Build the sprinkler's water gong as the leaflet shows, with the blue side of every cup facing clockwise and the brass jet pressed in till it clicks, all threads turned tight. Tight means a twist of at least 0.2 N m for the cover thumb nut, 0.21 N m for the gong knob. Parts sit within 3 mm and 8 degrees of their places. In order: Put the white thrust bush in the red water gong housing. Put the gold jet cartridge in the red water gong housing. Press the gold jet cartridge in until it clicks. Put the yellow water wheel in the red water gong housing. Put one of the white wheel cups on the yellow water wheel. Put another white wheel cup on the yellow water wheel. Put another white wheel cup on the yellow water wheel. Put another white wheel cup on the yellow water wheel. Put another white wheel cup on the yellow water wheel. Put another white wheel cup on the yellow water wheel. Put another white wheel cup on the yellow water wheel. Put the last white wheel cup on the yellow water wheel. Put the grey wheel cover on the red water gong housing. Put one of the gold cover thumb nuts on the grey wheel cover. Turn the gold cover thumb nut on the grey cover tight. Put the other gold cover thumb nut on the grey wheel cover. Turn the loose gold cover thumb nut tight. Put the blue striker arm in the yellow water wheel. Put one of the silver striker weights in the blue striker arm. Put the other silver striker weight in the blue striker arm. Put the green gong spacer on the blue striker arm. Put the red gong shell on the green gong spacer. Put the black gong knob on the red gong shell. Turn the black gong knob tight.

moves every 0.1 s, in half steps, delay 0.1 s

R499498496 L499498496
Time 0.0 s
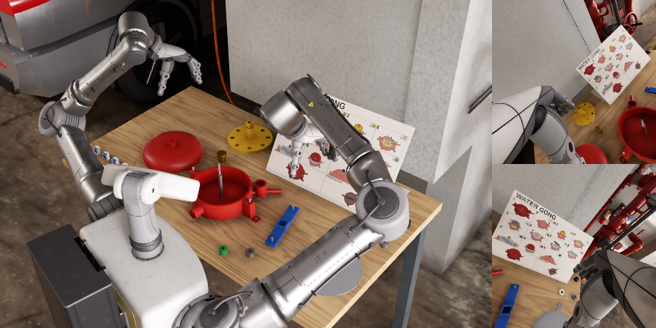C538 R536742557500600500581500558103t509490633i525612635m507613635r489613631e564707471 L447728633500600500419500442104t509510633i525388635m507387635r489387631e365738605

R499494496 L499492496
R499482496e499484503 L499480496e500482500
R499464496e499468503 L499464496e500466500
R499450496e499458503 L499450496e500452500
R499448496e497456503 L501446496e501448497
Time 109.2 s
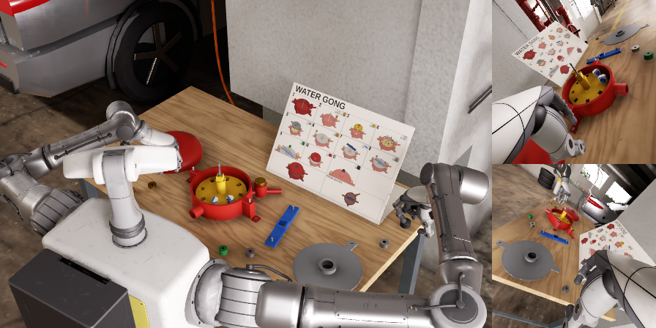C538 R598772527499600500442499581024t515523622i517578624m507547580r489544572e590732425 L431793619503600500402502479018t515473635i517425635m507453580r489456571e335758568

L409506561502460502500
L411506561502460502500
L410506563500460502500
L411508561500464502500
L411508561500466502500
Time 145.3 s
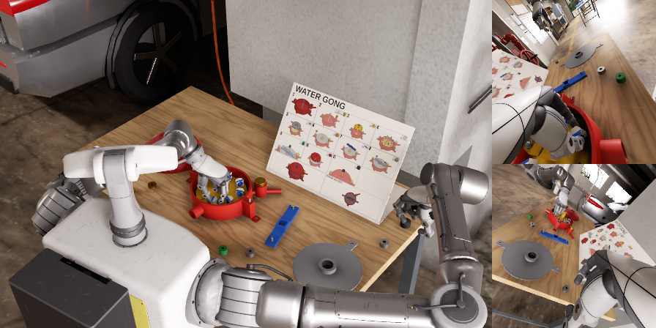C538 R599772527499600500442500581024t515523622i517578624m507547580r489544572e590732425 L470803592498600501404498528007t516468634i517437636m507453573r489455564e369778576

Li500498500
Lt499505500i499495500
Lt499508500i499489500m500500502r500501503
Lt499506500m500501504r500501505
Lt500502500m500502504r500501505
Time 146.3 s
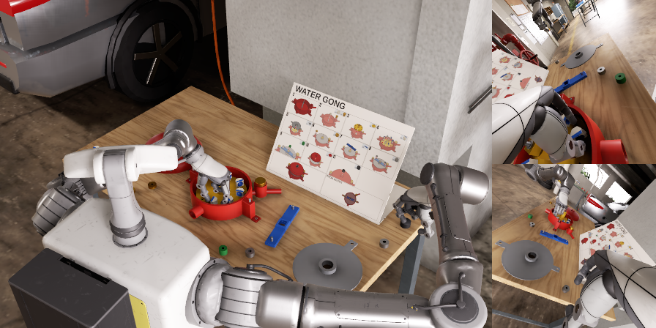C538 R599772527499600500442500581024t515523622i517578624m507547580r489544572e590732425 L470802592498600501404498528018t515474634i516425636m507454579r489456571e369778576

L479456508500496500500m500499501
L458456521500492500500
L433470536498486500500
L414482547498480500500e433484482
L407490550500476500500
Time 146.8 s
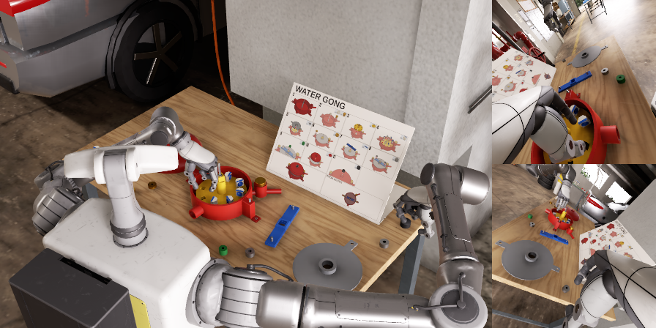C538 R599772527499600500442499581024t515523622i517578624m507547580r489544572e590732425 L459793598498600500402498520019t515474634i516425636m507453580r489456571e361772577

L408496548500474500500
L407498550500472500500
L407500550500470500500
L410502549500470500500
L410502549502468500500e449490466
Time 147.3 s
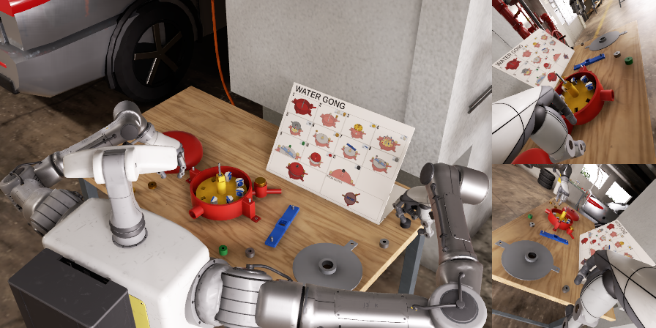C538 R598772527499600500442499581024t515523622i517578624m507547580r489544572e590732425 L434792612499600499400499494019t515474634i516425636m507453580r489456571e341767568

L410502549502466500500e455492466
L408504548500466500500e457490466
L408504548500466500500e462490469
L410504549502466500500
L412506549502468502500
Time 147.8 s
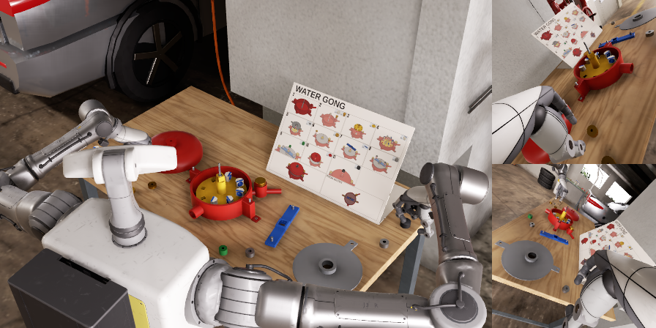C538 R598772527499600500442499581024t515523622i517578624m507547580r489544572e590732425 L409794626500600499407500463019t515474634i516425636m507453580r489456571e328764558

L410506549500468502500
L410506549502470500500
L410506549502472500500
L410506549502472500500
L412506549502474502500
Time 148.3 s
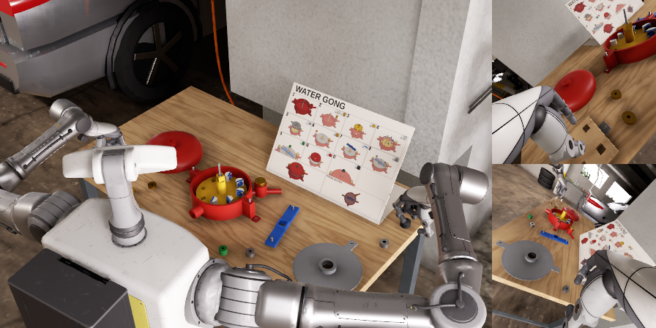C538 R598772527499600500442500581024t515523622i517578624m507547580r489544572e590732426 L384796639500600499421500438019t515474634i516425636m507453580r489456571e321762551

L412506547502478502500
L422506542502482502500
L437506533502488500500
L460502521500492500500
L483500509
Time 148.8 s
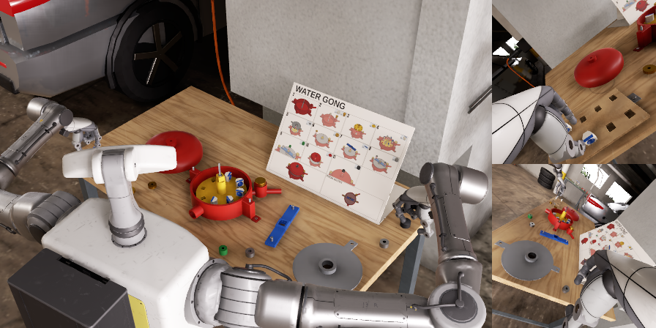C538 R598772527500600500442500581024t515523622i517578624m507547580r489544572e590732426 L363798651501600500433501426019t515474634i516425636m507453580r489456571e319760551

hold
hold
hold
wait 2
L502498496
hold
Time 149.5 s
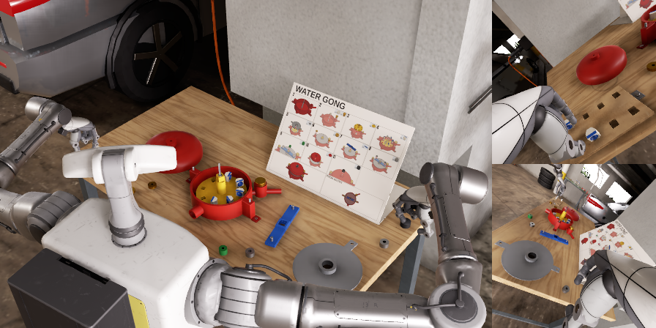C538 R598772527500600500442500581024t515523622i517578624m507547580r489544572e590732426 L363798651500600500434500425019t515474634i516425636m507453580r489456571e320760551

L502498496
hold
hold
L509508491
L515518483502500500500
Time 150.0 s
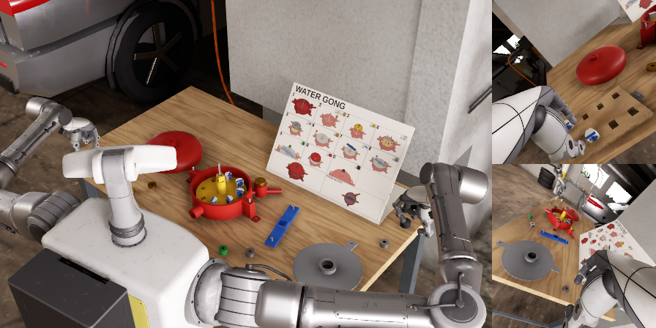C538 R598772527500600500442500581024t515523622i517578624m507547580r489544572e590732426 L363798651500600500434500425019t515474634i516425636m507453580r489456571e320760551

L511530485
L507536493
L502534496
L500524498
L500510498
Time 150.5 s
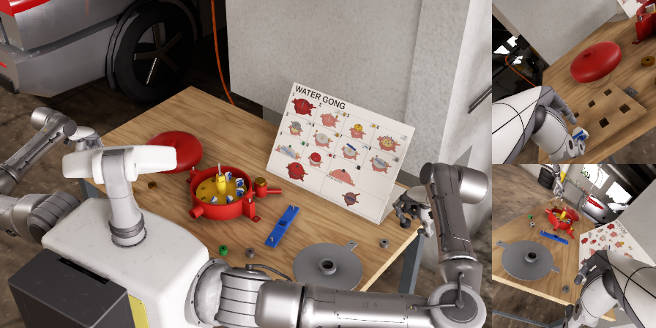C538 R598772527500600500442500581024t515523622i517578624m507547580r489544572e590732426 L366806649500600500434500425019t515474634i516425636m507453580r489456571e320765549

hold
hold
hold
Lt501497500i500505500
Lt501495500i500507500
Li500507499
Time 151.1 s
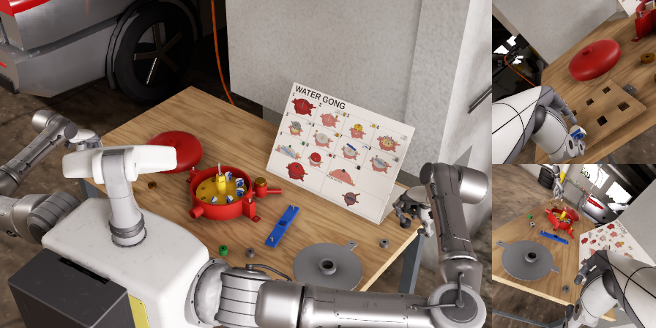C538 R598772527500600500442500581024t515523622i517578624m507547580r489544572e590732426 L366808649500600500434500425017t515473634i516426636m507453580r489456571e320766548

Lt501496500i501507499
Lt501497500i501506500
Lt500497500
Lt500496500i500504500
Lt501496500i500501500
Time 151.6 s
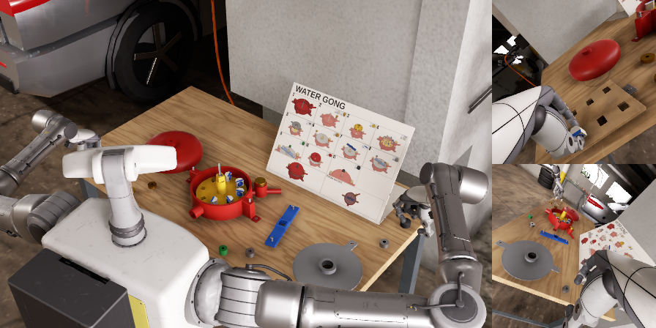C538 R598772527500600500442500581024t515523622i517578624m507547580r489544572e590732426 L366808649500600500434500425006t516467634i517436636m507453580r489456571e320766548

Lt500497499i500504499
Lt500496499i501506498m500500497r500500497
L500492498t500495499i501508498
L500482498m500500496r500500497
L509466493500506500500t500494498m500500497r500500497
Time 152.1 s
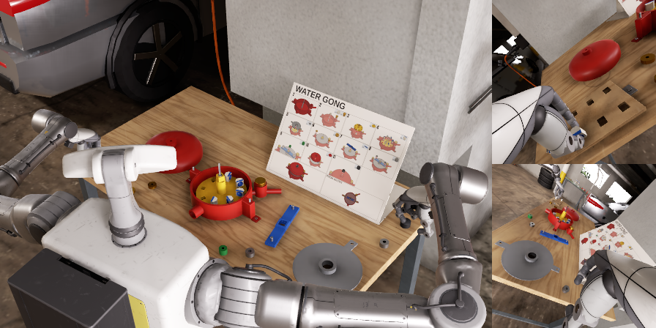C538 R598772527500600500442500581024t515523622i517578624m507547580r489544572e590732426 L366807649500600500434500425005t516466635i517438636m507453577r489456568e320765549

L523450484500514500500t500494498i501505498m500500497
L547446472500524502500
L574452458500534500500t500494499m500500498r500499499
L590462451500544500500
L595472448498552500500
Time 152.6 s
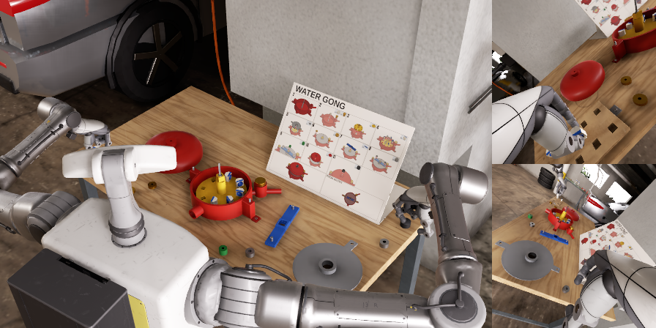C538 R598772527500600500442500581024t515523622i517578624m507547580r489544572e590732426 L378795642500600501419500441005t516466634i517438635m507453573r489456565e320760551

L597476446498558500500
L599480446498562498500
L599482446498566498500
L597484446498568498500
L595488448498566498500
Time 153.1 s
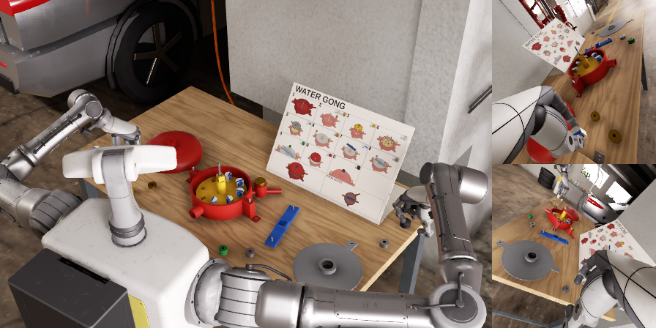C538 R598772527500600500442500581024t515523622i517578624m507547580r489544572e590732426 L405790628499600501400499494005t516466635i517438635m507453573r489455565e327759560

L595490448498566500500
L597490448498566500500
L599492446498566500500
L599496444498564498500
L599498446498560498500
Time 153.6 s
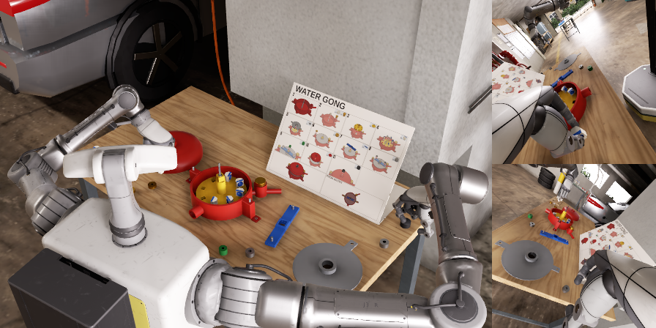C538 R598772527500600500442500581024t515523622i517578624m507547580r489544572e590732426 L431788615499600501415499553005t516466635i517438635m507453573r489455565e347761575

L597502446500554500500e601502543
L597506446500550500500e595492538
L586518451500542500500e586502525
L569534462500530498500e571514512
L542542473498518498500e542508506
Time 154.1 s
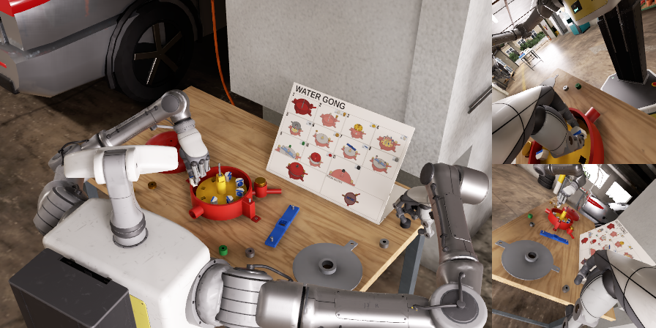C538 R599772527500600500442500581024t515523622i517578624m507547580r489544572e590732425 L457791601499600501448499585005t516466635i517438635m507453573r489455565e372762585

L515536489e514498503
L500522498e500496502
L496508500
L496500500
hold
